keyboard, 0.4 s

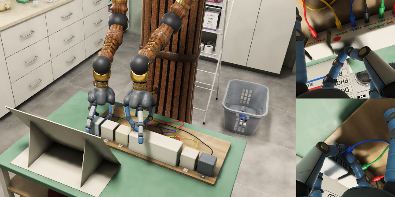R -180 949 1255, -3 100 -9, 92 0 -40, 6, tips 0 -12 178, 115 0 177, -2 13 178, -116 0 177. L 2 880 1116, 2 98 -21, 100 0 7, 0, tips 0 7 179, 129 0 171, 0 -7 179, -117 0 177. Camera 1854, 3 55 84, 100 -5 0

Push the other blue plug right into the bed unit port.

R> z4 thumb 0 -24 15 middle -1 33 24
